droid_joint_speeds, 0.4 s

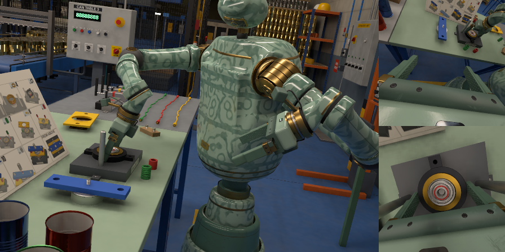R joints 93 4 -103 89 -145 103 85, 490 6 48, 29 -17 -94, -50 -87 0, 108. L joints -39 49 73 119 -96 99 -68, 309 462 215, 59 -55 -59, -60 -79 14, 110. Torso joints 326. Base. Camera 791 1164 470, -42 -87 -25, -91 40 13

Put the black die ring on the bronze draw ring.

[-0.01, 0.01, 0.00, 0.00, 0.00, -0.01, 0.00, 0.00, 0.00, 0.00, 0.00, 0.00, 0.00, 0.00, 0.00, 0.00, 0.000, 0.000, 0.000, 0.000]
